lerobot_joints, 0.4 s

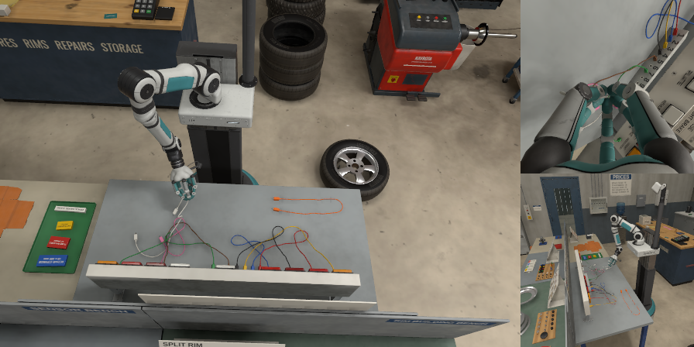R joints 35 53 142 -50 -52 20, 412 -63 963, 62 30 -72, 78 -28 56, 9, tips 0 -12 147, 12 -4 147, 7 10 147, -8 10 147, -13 -4 147. Torso joints 895. Base. Camera 1194 247 2393, -55 1 -84, -4 100 4
{"j1.pos": 35.4, "j2.pos": 52.5, "j3.pos": 142.2, "j4.pos": -50.0, "j5.pos": -52.2, "j6.pos": 19.7, "grip.pos": 6, "thumb_x.pos": 0.0, "thumb_y.pos": -12.5, "thumb_z.pos": 147.2, "index_x.pos": 12.3, "index_y.pos": -4.0, "index_z.pos": 146.8, "middle_x.pos": 7.4, "middle_y.pos": 10.3, "middle_z.pos": 147.2, "ring_x.pos": -7.7, "ring_y.pos": 10.3, "ring_z.pos": 146.7, "little_x.pos": -12.5, "little_y.pos": -4.2, "little_z.pos": 146.8, "t1.pos": 894.8, "forward.pos": 0.0, "left.pos": 0.0, "turn_left.pos": 0.0}

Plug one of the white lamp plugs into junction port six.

{"j1.pos": 15.4, "j2.pos": 57.0, "j3.pos": 144.6, "j4.pos": -31.3, "j5.pos": -61.5, "j6.pos": 20.1, "grip.pos": 5, "thumb_x.pos": 0.0, "thumb_y.pos": -12.7, "thumb_z.pos": 147.0, "index_x.pos": 11.6, "index_y.pos": -3.9, "index_z.pos": 146.5, "middle_x.pos": 6.9, "middle_y.pos": 9.9, "middle_z.pos": 147.0, "ring_x.pos": -7.1, "ring_y.pos": 9.8, "ring_z.pos": 146.4, "little_x.pos": -11.9, "little_y.pos": -4.0, "little_z.pos": 146.5, "t1.pos": 894.6, "forward.pos": -0.1, "left.pos": -0.1, "turn_left.pos": 0.0}
